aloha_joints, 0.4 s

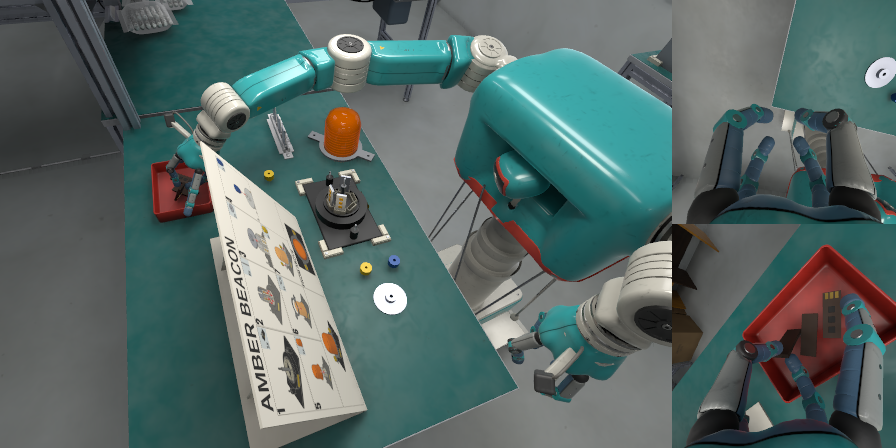R joints 92 41 -76 39 -102 57 28, 777 -326 809, 57 -7 -82, -81 9 -57, 8, tips 0 -11 123, 77 0 121, 0 11 123, -85 0 117. L joints 94 80 -56 117 -68 103 27, 400 289 931, -1 1 -100, 81 -58 -1, 36, tips 0 25 123, 25 0 123, 0 -25 123, -25 0 123. Torso joints 256. Camera 733 271 1398, -30 -51 -81, -90 42 7
[1.644, 1.391, -0.986, 2.038, -1.181, 1.804, 0.471, 0.29, 0.000, 0.025, 0.123, 0.025, 0.000, 0.123, 0.000, -0.025, 0.123, -0.025, 0.000, 0.123, 1.600, 0.718, -1.326, 0.686, -1.779, 0.987, 0.494, 0.07, 0.000, -0.011, 0.123, 0.077, 0.000, 0.121, 0.000, 0.011, 0.123, -0.085, 0.000, 0.117, 0.256]

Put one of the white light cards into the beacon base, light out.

[1.644, 1.392, -0.985, 2.038, -1.181, 1.804, 0.472, 0.28, 0.000, 0.025, 0.123, 0.025, 0.000, 0.123, 0.000, -0.025, 0.123, -0.025, 0.000, 0.123, 1.640, 0.866, -1.337, 0.961, -1.809, 1.069, 0.639, 0.09, 0.000, -0.012, 0.123, 0.095, 0.000, 0.109, 0.000, 0.012, 0.123, -0.096, 0.000, 0.109, 0.256]
